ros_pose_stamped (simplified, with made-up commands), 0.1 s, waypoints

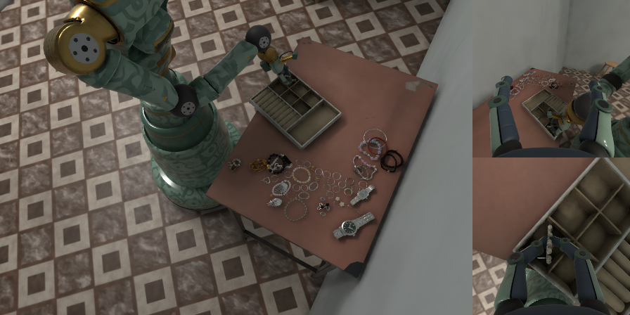R 377 164 18, 50 10 -86, 42 -90 14, 0, tips 0 -6 96, 0 2 95. L 354 237 284, 39 -92 -7, -92 -39 -4, 83, tips 0 50 96, 0 -49 97. Camera 607 -375 822, -28 29 -91, 86 50 -11
right_pose: {position: {x: 0.3767, y: 0.1642, z: 0.0175}, orientation: {x: 0.938, y: 0.225, z: 0.265, w: 0.010}}
right_gripper: {position: 0.0000}
right_thumb: {thumb_x: 0.0000, thumb_y: -0.0063, thumb_z: 0.0957}
right_index: {index_x: 0.0000, index_y: 0.0023, index_z: 0.0953}
left_pose: {position: {x: 0.3537, y: 0.2373, z: 0.2839}, orientation: {x: 0.601, y: -0.416, z: 0.578, w: 0.363}}
left_gripper: {position: 0.0832}
left_thumb: {thumb_x: 0.0000, thumb_y: 0.0497, thumb_z: 0.0964}
left_index: {index_x: 0.0000, index_y: -0.0494, index_z: 0.0967}

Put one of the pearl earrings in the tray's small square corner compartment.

right_pose: {position: {x: 0.3767, y: 0.1642, z: 0.0184}, orientation: {x: 0.938, y: 0.225, z: 0.265, w: 0.010}}
right_gripper: {position: 0.0056}
right_thumb: {thumb_x: 0.0000, thumb_y: -0.0103, thumb_z: 0.0957}
right_index: {index_x: 0.0000, index_y: 0.0063, index_z: 0.0953}
left_pose: {position: {x: 0.3533, y: 0.2372, z: 0.2835}, orientation: {x: 0.602, y: -0.416, z: 0.577, w: 0.363}}
